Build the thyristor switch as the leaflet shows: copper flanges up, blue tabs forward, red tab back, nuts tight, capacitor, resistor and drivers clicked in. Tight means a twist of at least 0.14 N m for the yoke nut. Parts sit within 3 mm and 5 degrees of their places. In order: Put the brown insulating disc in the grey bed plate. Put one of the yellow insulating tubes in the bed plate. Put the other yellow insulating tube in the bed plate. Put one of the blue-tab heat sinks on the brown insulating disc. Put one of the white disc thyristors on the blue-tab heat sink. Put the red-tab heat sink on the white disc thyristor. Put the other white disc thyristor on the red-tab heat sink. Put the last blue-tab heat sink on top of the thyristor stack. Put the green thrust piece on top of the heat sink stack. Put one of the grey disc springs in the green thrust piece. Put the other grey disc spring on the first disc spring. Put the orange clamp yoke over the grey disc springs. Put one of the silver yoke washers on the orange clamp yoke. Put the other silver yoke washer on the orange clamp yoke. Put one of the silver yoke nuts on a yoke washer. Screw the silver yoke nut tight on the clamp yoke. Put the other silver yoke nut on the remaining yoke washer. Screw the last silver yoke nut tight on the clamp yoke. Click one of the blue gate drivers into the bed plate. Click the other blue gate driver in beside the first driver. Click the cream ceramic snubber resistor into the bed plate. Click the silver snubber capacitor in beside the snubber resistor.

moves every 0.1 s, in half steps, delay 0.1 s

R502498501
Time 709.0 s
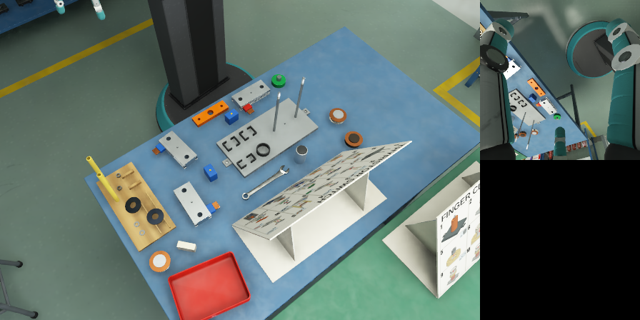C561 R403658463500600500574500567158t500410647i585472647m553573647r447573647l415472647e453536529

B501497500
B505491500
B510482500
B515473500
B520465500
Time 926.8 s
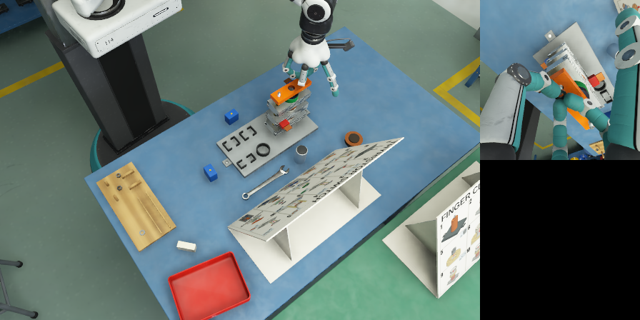C561 R543705433500600500420500440010t500487632i594469643m508510632r492511632l407470643e456598464

R497508500
R497508500
R497506500
R497508500
R497506500
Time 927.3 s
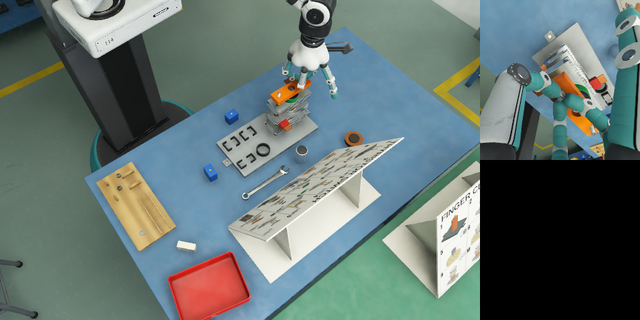C561 R543708433500600500420500440010t500487632i594469643m508510632r492511632l407470643e457599464

hold
hold
Rt500502498m498498499r501498499
Rt500501500m499499500r500499500
Rt500499500m500501500r500501500
Rm501501500
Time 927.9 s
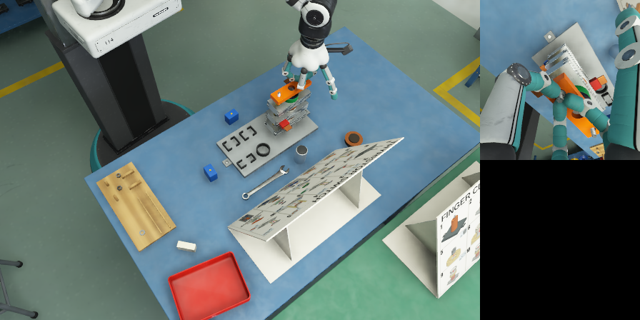C561 R543709433500600500420500440010t500487632i594469643m507510632r492511632l407470643e457600464

Rt500498500r499501500
Rm501502500r499502500
Rt500496500m503504500r497504500
Rt500495500
Rm503504501r497504501
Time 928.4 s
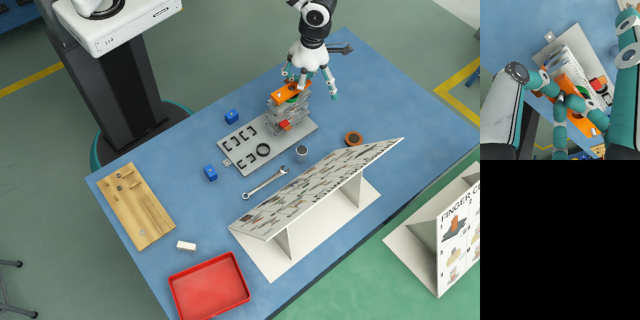C561 R543709433500600500420500440017t500483632i594469643m509513631r490513631l407470643e457600464

Rt500497501r498503501
Rm502502501
Rt500500501i518494486r499501501l480494486
Rt500502499i517495488m500499500r501499500l482494488
Rt500503498i509497494m498498499r502498499l490497494
Ri495502504l505501504
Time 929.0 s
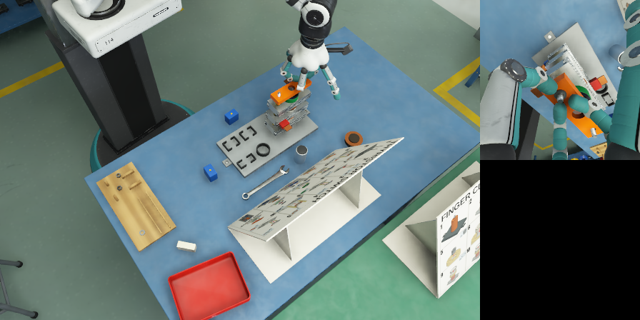C561 R543709433500600500420500440021t500482632i609464633m511515632r489515632l391465633e457600464

R497496500t500499501i503499497m500501501r500500501l496499497
R497476500
R496454499
R486440489498496499500
R472440478500492500500
